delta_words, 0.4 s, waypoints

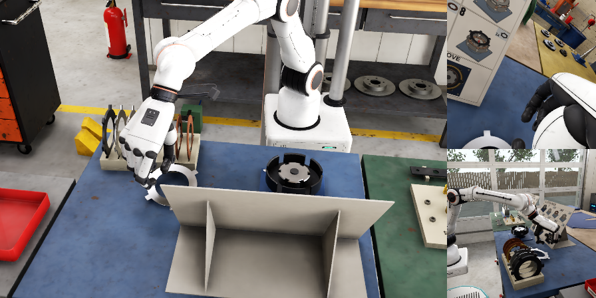R -155 768 885, -2 100 -2, -44 -2 -90, 17, tips 24 39 155, 24 94 156, 9 62 106, -14 57 94, -30 56 85. Base. Camera 850, 0 61 79, 100 -1 0

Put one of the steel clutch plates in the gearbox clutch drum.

R right 1 down 7 away 1 open 1t500500500i500501500m500500500r500500500l501499500 B500500500
